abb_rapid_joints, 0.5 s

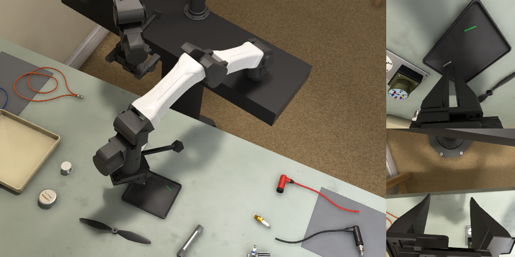R joints 50 34 81 67 88 49, 271 19 110, -5 1 -100, -2 100 1, 75. L joints 9 64 43 66 91 -22, 554 239 34, 12 -1 -99, 51 86 5, 10. Camera 1047 643 1225, -50 -27 -82, -57 82 8
T_ROB_R: MoveAbsJ [50.4,33.8,80.9,66.6,87.6,49.4], vmax, fine, tool0;
T_ROB_R: g_MoveTo 75.0;
T_ROB_L: MoveAbsJ [9.2,64.2,42.8,66.3,90.7,-22.0], vmax, fine, tool0;
T_ROB_L: g_MoveTo 9.6;

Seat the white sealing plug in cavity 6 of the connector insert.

T_ROB_L: MoveAbsJ [4.9,64.0,42.5,66.4,89.6,19.2], vmax, fine, tool0;
